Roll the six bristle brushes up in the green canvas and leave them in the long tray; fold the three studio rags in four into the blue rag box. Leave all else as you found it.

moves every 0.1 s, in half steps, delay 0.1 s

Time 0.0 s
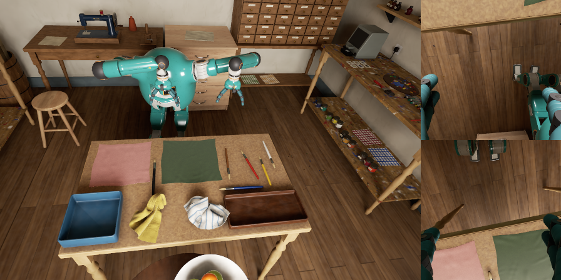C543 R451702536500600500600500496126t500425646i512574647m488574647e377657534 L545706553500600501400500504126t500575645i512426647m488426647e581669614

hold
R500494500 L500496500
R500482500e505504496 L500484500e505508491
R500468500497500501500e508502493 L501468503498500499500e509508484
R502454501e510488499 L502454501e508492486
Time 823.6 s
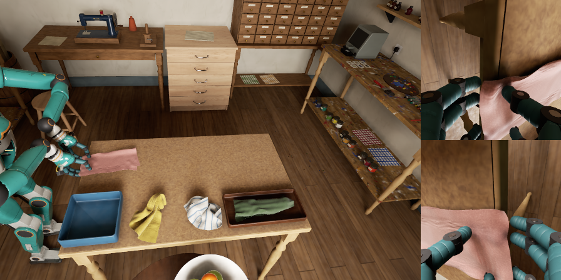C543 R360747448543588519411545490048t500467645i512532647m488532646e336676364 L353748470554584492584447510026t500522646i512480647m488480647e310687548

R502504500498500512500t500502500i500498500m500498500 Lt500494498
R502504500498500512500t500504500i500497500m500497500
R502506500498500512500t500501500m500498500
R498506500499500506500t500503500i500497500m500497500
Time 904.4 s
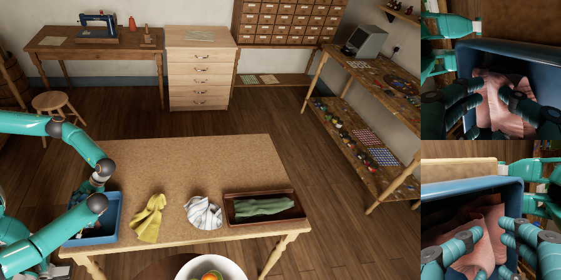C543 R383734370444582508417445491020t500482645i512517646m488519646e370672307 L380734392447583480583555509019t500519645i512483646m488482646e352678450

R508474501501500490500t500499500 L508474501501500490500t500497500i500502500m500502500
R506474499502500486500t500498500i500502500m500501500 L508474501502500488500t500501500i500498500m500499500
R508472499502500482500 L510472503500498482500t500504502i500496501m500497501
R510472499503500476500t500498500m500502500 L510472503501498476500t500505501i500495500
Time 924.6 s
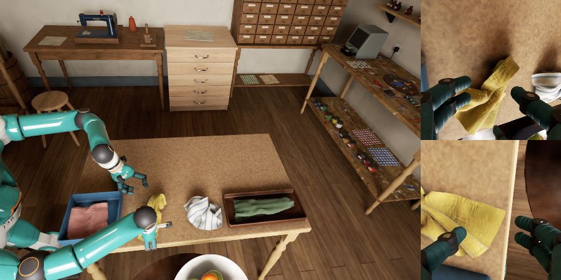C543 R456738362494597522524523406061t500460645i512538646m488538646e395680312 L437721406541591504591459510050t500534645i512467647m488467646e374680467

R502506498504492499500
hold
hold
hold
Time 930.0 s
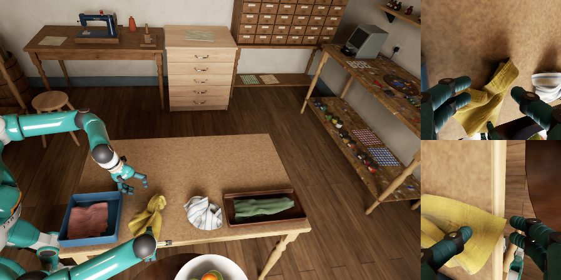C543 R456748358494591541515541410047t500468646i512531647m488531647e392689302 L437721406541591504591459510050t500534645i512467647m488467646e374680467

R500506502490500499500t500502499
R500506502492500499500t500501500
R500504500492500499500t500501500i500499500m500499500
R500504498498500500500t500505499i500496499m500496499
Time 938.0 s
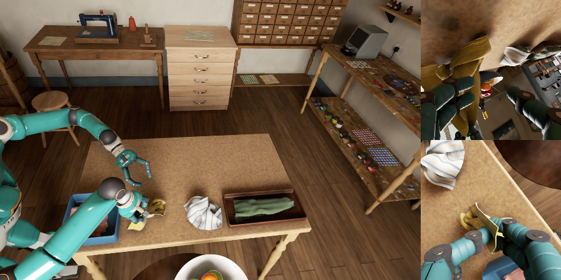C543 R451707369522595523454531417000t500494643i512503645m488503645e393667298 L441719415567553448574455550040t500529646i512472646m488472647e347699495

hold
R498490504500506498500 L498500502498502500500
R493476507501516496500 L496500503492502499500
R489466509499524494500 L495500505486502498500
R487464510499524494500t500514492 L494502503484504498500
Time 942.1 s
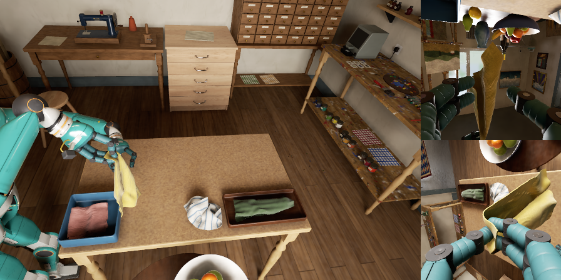C543 R436640377565576507425565491000t500496642i512504645m488502645e378624307 L423703418541508409591499541040t500529646i512472646m488472647e326700490

hold
hold
hold
E500498
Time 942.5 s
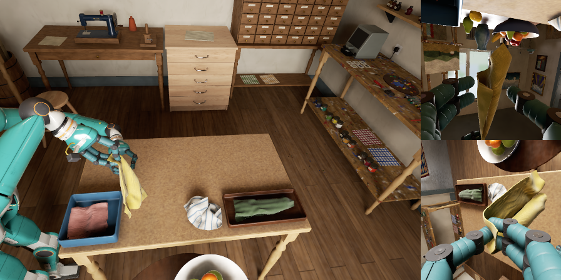C543 R437643378564576507424564491000t500496642i512504645m488502645e379626307 L423705418541509409591500541040t500529646i512472646m488472647e326701490

E500483
E500457
E500430
E500418
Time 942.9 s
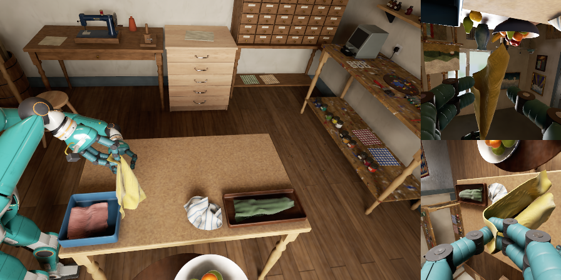C543 R437643377564576507424564491000t500496642i512504645m488502645e379625307 L423705418541509409591500541040t500529646i512472646m488472647e326701490

E500427
hold
hold
hold
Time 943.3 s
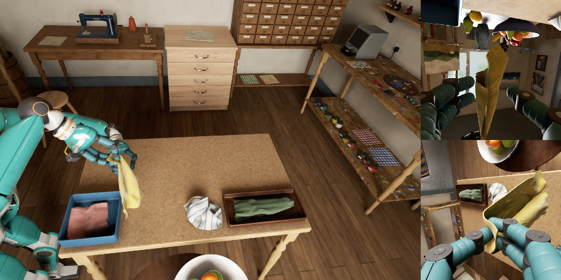C543 R437643377564576507424565491000t500496642i512504645m488502645e379625307 L423705418541509409591500541040t500529646i512472646m488472647e326701490

hold
hold
hold
hold
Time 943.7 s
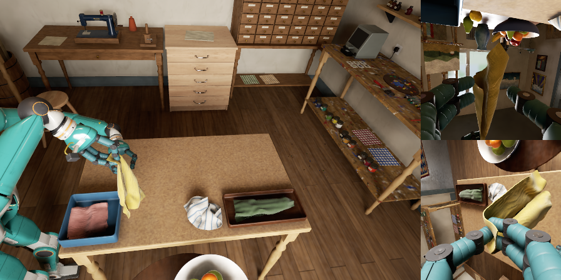C543 R437642377564576507424565491000t500496642i512504645m488502645e379625307 L423705418541509409591500541040t500529646i512472646m488472647e326701490

hold
hold
hold
hold
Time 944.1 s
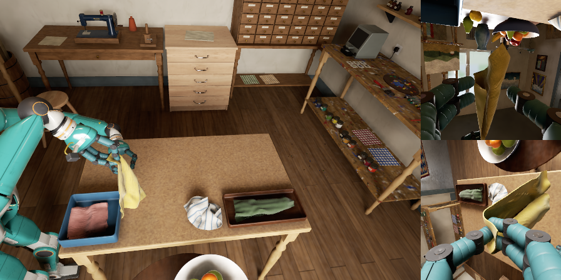C543 R437642377564576507424565491000t500496642i512504645m488502645e379625307 L423705418541509409591500541040t500529646i512472646m488472647e326701490

hold
hold
hold
L503494494500502500500i500501500
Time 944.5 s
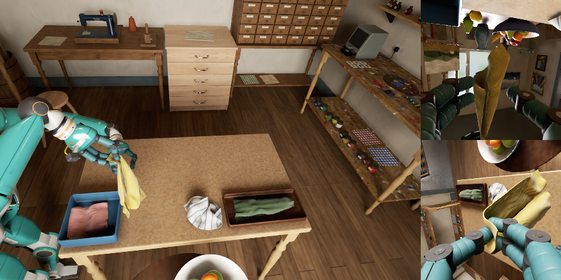C543 R437642377564576507424565491000t500496642i512504645m488502645e379625307 L423705418541509409591500541040t500529646i512472646m488472647e326701490

L504488486500504500500m500501500
L507482481500506500500
L507482481498506500500t500499500
L509478479498508500500i500501500
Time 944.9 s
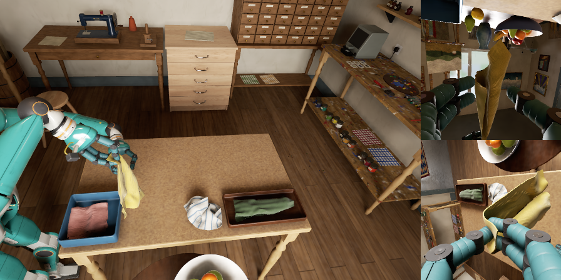C543 R437642377564576507424565491000t500496642i512504645m488502645e379625307 L423703415539509408592500539040t500529646i512472646m488472647e328700489

L509478477498508500500m500502500
L509474475498508498500m500501500
L510476473500508500500t500499499m500501499
L510474473500510500500t500499500i500501500
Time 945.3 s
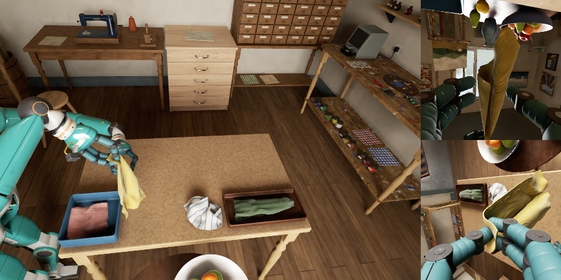C543 R437642377564576507424565491000t500496642i512504645m488502645e379625307 L425698410533507406594500534038t500528646i512473646m488474647e333698487

L509474475498510500500i500501500m500501500
L509476475498508498500
L507478475498508498500
L509480479498506500500t500499500i500501500
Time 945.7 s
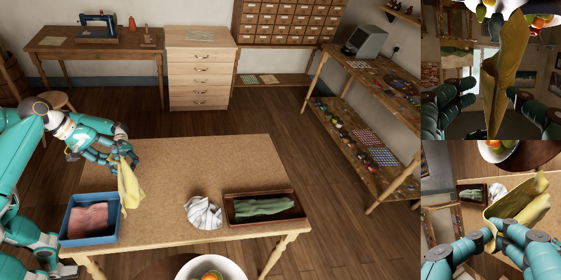C543 R437642378564576507424565491000t500496642i512504645m488502645e379625307 L427692404526506404597499526036t500527646i512474646m488474647e341695482

L506482483500506500500i500500501m500501500
L506486487500504500500i500501500
L504490488500504500500
L501494492
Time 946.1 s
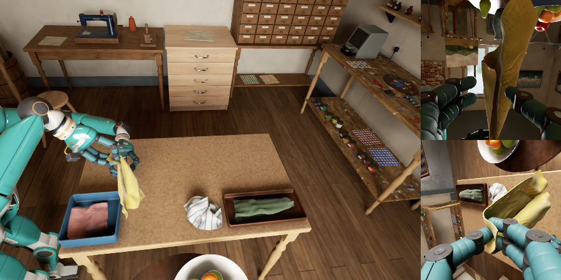C543 R437642377564576507424565491000t500496642i512504645m488502645e379625307 L428689400523506403597500523035t500526646i512474647m488475647e343693480

hold
hold
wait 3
Lt500499500
L504500497500504500500i500501500
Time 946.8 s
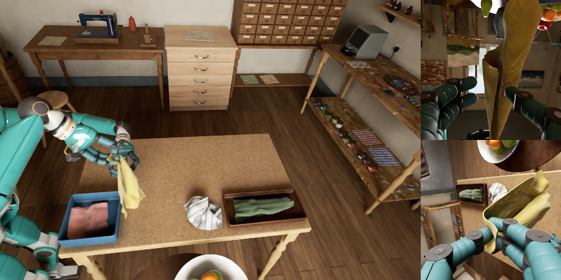C543 R437642377564576507424565491000t500496642i512504645m488502645e379625307 L428688399522506403598500522034t500526646i512475646m488475647e344693480

L507500491498508500500i500501500m500501500
L510500485498510500500t500499500
L512502483500510500500
L514502484500512500500t500496499i500502499m500503499
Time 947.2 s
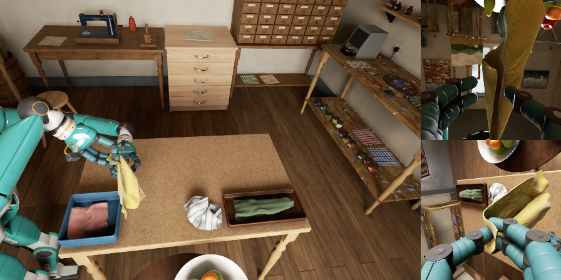C543 R437642377564576507424565491000t500496642i512504645m488502645e379625307 L429688398517505402599500517033t500525646i512476646m488476647e347692476

L512502483500512500500t500499500i500502500m500502500
L509500481500508500500t500497499m500503499
L507500481500506500500t500495499i500504500m500505499
L504502482t500501500i500500501m500499500
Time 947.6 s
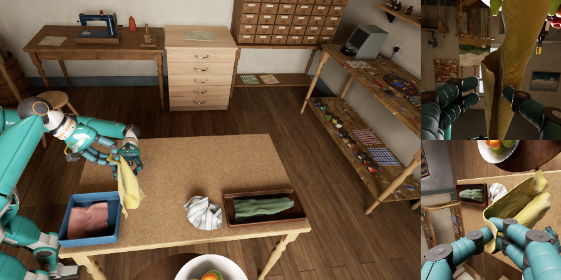C543 R437642377564576507424565491000t500496642i512504645m488502645e379625307 L432688394509505401600500509029t500523645i512477646m488478646e353690470

L502500482t500502501
L503502480i500499500m500497501
L503502480
L502502482
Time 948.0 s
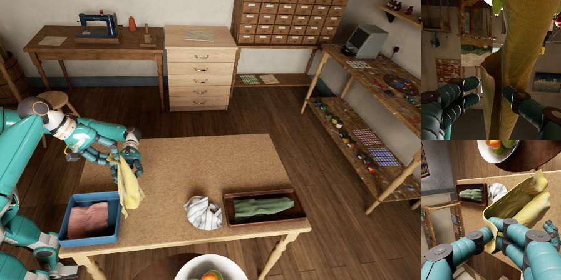C543 R437642378564576507424565491000t500496642i512504645m488502645e379625307 L432689390507505400600500507029t500523645i512478647m488478646e355689467

L502500484
L502500486
L501500490
L501500494
